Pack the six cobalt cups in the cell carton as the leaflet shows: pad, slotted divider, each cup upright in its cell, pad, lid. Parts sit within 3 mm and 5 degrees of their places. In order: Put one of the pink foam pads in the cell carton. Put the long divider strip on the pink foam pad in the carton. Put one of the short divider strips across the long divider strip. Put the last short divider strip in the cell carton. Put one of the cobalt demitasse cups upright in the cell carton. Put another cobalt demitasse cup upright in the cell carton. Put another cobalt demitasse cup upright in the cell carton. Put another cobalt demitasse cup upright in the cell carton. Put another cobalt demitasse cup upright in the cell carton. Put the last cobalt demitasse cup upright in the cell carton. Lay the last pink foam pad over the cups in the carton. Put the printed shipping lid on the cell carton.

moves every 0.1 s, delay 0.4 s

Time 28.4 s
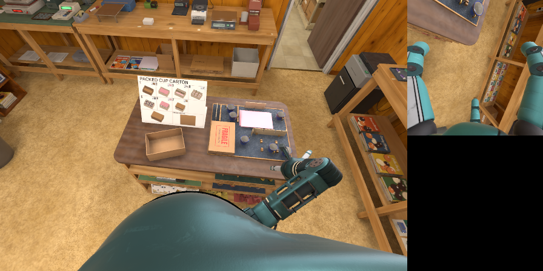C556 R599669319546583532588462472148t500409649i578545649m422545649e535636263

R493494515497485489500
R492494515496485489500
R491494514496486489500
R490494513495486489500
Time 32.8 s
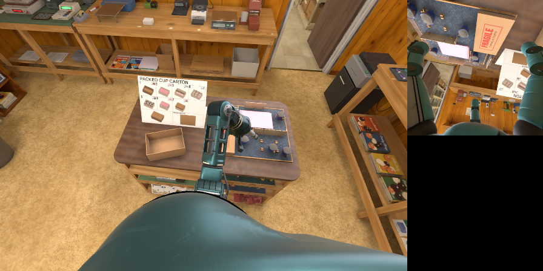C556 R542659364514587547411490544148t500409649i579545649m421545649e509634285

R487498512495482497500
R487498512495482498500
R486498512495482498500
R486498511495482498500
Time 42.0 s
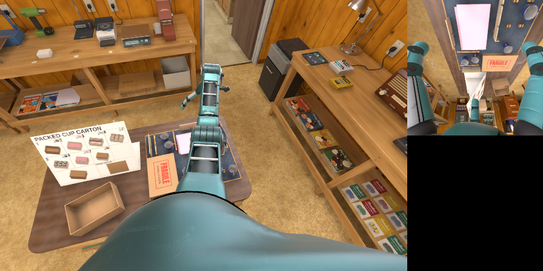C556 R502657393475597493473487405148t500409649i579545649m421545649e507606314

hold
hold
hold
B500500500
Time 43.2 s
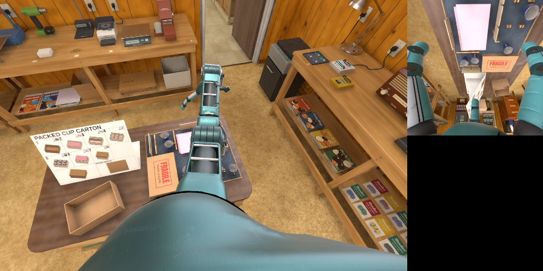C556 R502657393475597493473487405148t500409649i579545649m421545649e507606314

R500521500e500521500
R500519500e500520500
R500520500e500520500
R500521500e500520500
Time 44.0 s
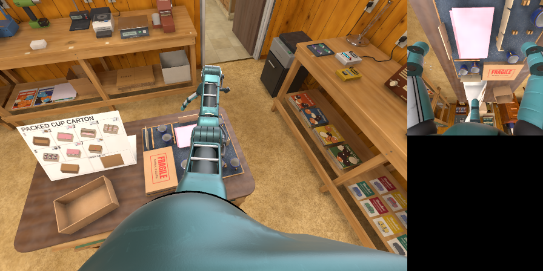C556 R502659393475597494473487405148t500409649i579545649m421545649e507606314

R500520500e500520500
R500520500e500520500
R500520500e500520500
R500519500e500521500
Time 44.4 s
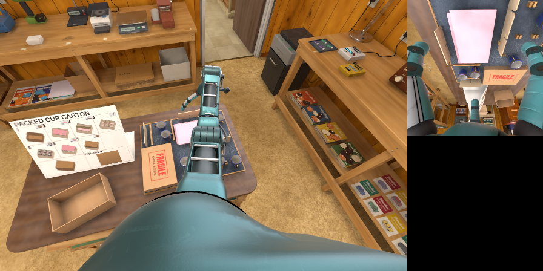C556 R502659393475597494473487405148t500409649i579545649m421545649e507607314

R500521500e500521500
R500520500e500521500
R500520500e500521500
R500520500e500521500
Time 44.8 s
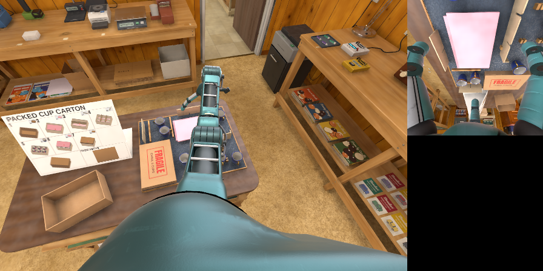C556 R502659393475597494473487405148t500409649i579545649m421545649e507606314

R500517500e500520500
R500512500e500518500
R500507500e500511500
hold
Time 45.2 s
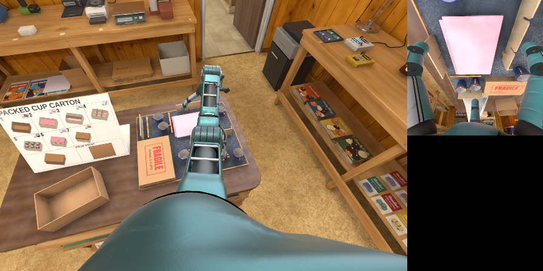C556 R502658393475597494473487405148t500409649i579545649m421545649e507608314

hold
hold
hold
R498513500
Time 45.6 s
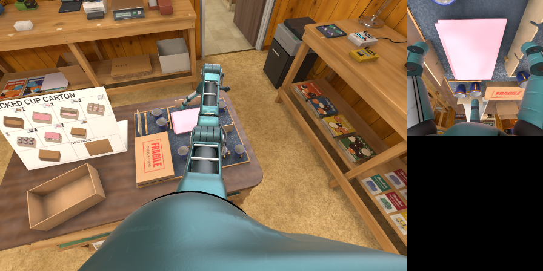C556 R502657393475597494473487405148t500409649i579545649m421545649e507606314

R496525501
R495529501500499500500
R496528501
R498525500
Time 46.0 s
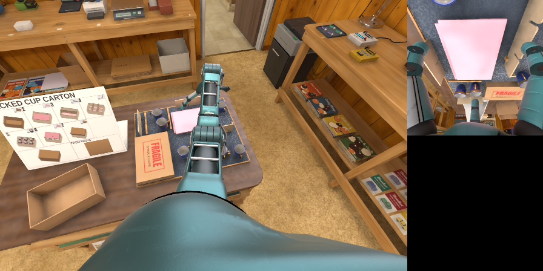C556 R502657393475597494473487405148t500409649i579545649m421545649e507606315

R499519500
R499510500
R500503500501500500500
R500501500
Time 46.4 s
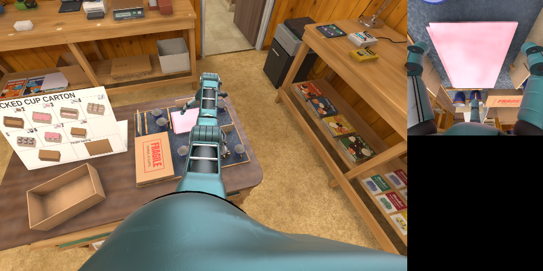C556 R501667393475597493474486404148t500409649i579545649m421545649e507606315

hold
hold
Rt500507503i494497504
Ri490494504
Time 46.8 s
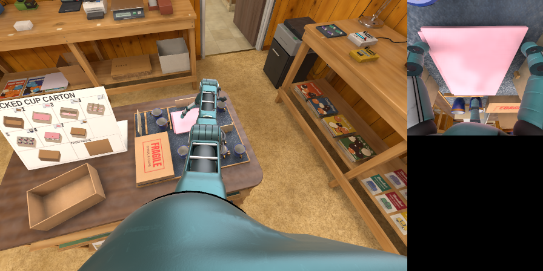C556 R500673394475597494474487404148t500409649i579545649m421545649e506606315

Rt500508504
Rt500509504
Ri493496502
Ri490494502
Ri488493504
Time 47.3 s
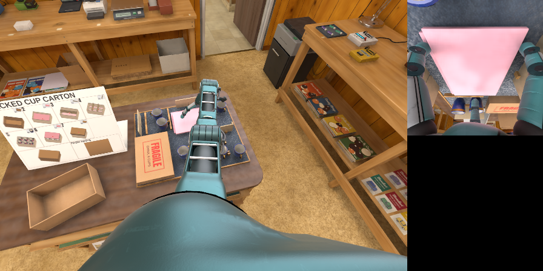C556 R500673394475597494474487404148t500413651i575543651m421545649e506606315

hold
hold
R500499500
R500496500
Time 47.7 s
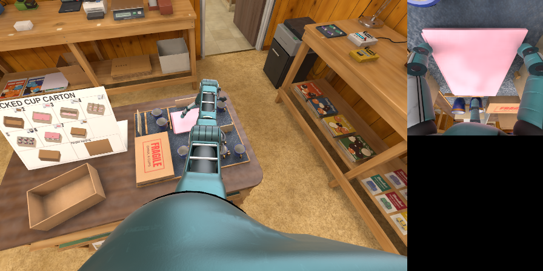C556 R500673394475597494474488404148t500414652i574542651m421545649e506606315

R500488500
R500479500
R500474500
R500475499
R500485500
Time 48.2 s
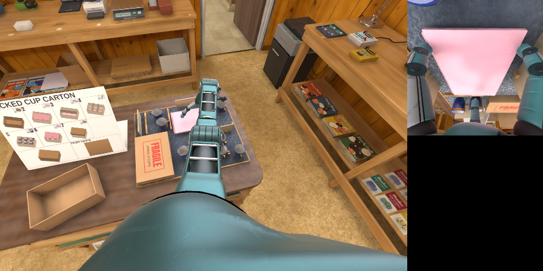C556 R500672393475597494474487404148t500413652i573542651m421545649e506606315

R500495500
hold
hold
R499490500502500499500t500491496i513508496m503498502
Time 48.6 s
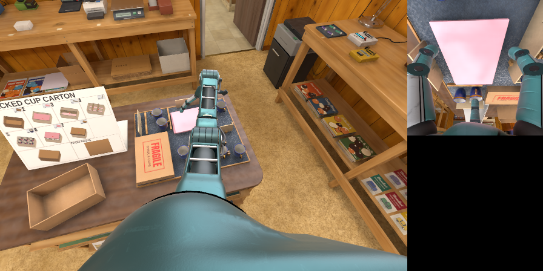C556 R500662394475597494474488404144t500421655i563536655m421545649e506607314

R499481500506500496500t500487494i516510494m500500501
R499485500510501493500m499500500
R498493499513501491500m499501499
R498497499515501489500
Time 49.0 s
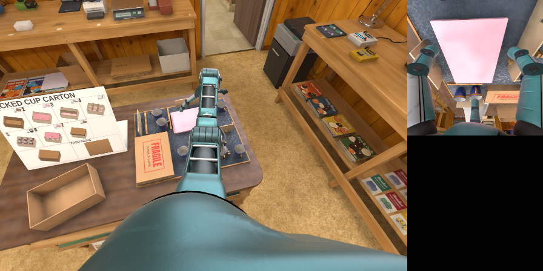C556 R500661393475597494474487404144t500422655i562536655m421545649e506607314

R498498500514501489500
R498497501508500494500
R499496502501499499500
R500496504494498504500
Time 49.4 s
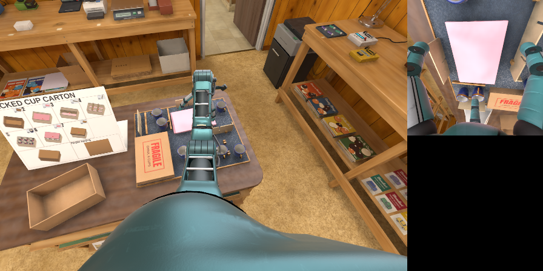C556 R500655394486598511472506404148t500409649i578545649m422545649e504615308

R500498504488498509500
R501498503485498510500
R501498502486498510500
R501498502489499508500
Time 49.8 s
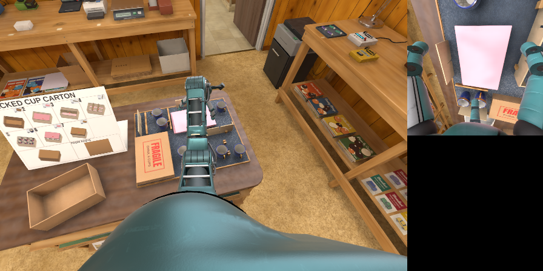C556 R500654395493598519474517405148t500409649i578545649m422545649e501620303

R500499501492499506500
R500499500496499503500
hold
hold
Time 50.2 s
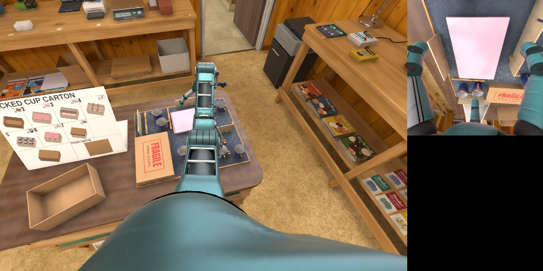C556 R500653395478598498476493403148t500409649i578545649m421545649e505609313

hold
R500502500
R500506500e500505500
R500509500e500509500
R500507500e500508501
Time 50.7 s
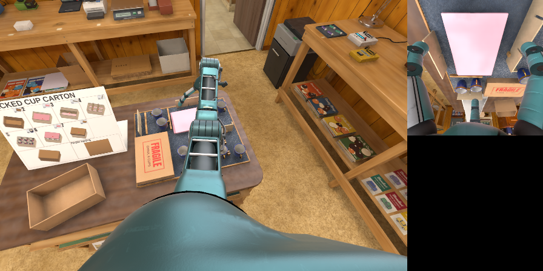C556 R499653395475597493477487404148t500409649i578545649m421545649e506603317

hold
hold
hold
hold
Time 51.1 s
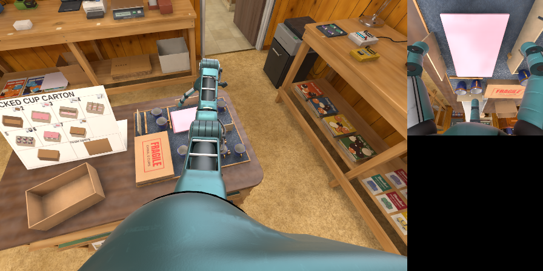C556 R499653395475597493477487404148t500409649i578545649m421545649e506603317

hold
R500510500
R500519500
R500523500
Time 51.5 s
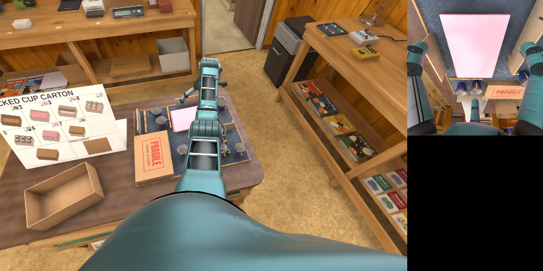C556 R499653395475597493477487404148t500409649i578545649m421545649e506602317

R500523501
R501522500500501500500
R501521500
R500518500
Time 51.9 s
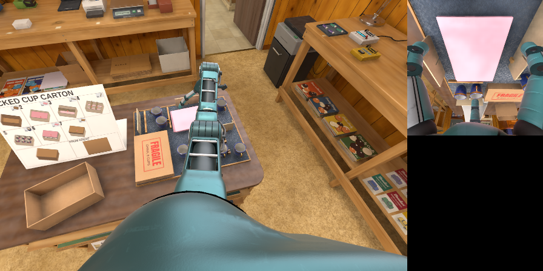C556 R499658395475597493477487404148t500409649i578545649m421545649e506603317

R500513500
R500507500
hold
hold
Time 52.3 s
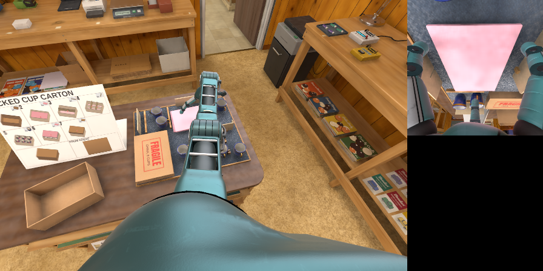C556 R500668395475596493476486404148t500409649i578545649m421545649e507602317

hold
Rt500507504i492495504
hold
Rt500506503
Ri494496502
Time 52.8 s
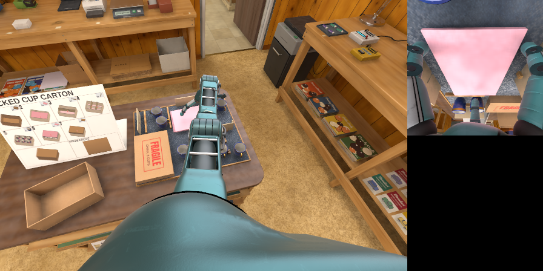C556 R500670395475597493476487404148t500409649i578545649m421545649e507602317

Ri493496502
hold
hold
Ri495497502
Ri496497502
